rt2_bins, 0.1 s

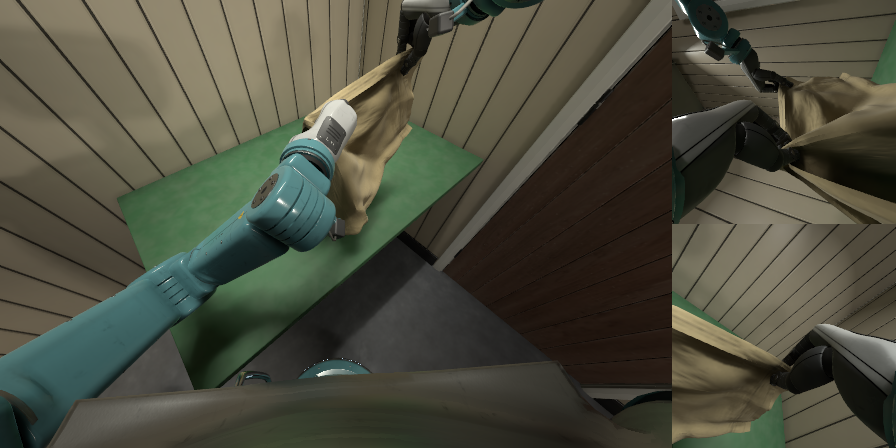R 626 -165 383, 35 4 -94, 87 35 34, 0, tips 16 37 125, 16 52 126, 6 45 62. L 504 -4 330, 85 23 -47, -49 65 -58, 1, tips 19 -36 124, 20 -53 126, 7 -50 126. Base. Head -4 54. Camera 142 -5 551, 58 -4 -81, -7 -100 0

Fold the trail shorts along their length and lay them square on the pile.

0 128 128 128 128 128 128 255 128 128 128 128 128 128 128 128 128 128 128 128 128 128 128 255 128 128 128 128 128 128 128 128 128 128 128 128 128 128
